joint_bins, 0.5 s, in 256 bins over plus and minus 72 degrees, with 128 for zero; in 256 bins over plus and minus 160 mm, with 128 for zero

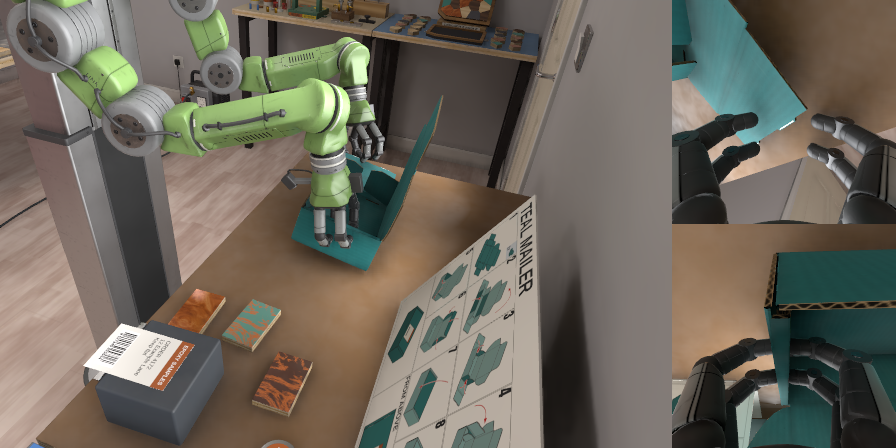R joints -11 -8 36 80 139 117 57, 518 -117 61, 21 1 -98, -8 100 -1, 4, tips 19 -11 130, 18 9 130, -18 9 130, -18 -11 130. L joints 26 -11 16 100 162 115 79, 444 274 22, 29 -25 -92, -70 60 -39, 53, tips 19 35 134, 18 -34 134, -18 -34 134, -18 34 134. Torso joints 821. Base. Camera 709 -793 593, -24 78 -58, 94 33 6

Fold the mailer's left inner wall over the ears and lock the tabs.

128 128 127 129 129 126 129 0 128 128 128 128 128 128 128 128 128 128 128 128 116 127 132 132 119 136 133 107 128 128 128 128 128 128 128 128 128 128 128 128 128 128 128 128
